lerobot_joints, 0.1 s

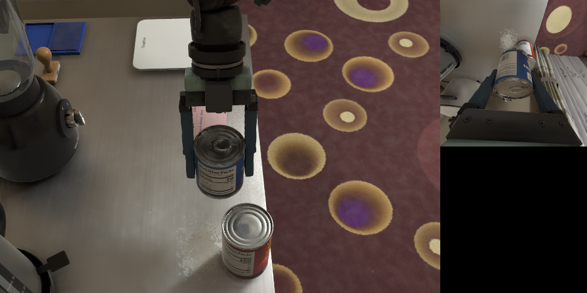R joints 2 109 115 123 109 74 51, 346 -279 195, 42 0 -91, 0 100 0, 68. Torso joints 762. Camera 735 -284 740, -62 1 -79, 3 100 -1
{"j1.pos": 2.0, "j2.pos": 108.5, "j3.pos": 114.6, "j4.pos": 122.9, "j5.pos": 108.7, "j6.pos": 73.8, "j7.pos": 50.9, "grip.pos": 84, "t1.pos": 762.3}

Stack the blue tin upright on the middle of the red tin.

{"j1.pos": -6.0, "j2.pos": 106.9, "j3.pos": 113.8, "j4.pos": 122.8, "j5.pos": 111.7, "j6.pos": 72.9, "j7.pos": 57.5, "grip.pos": 72, "t1.pos": 761.8}
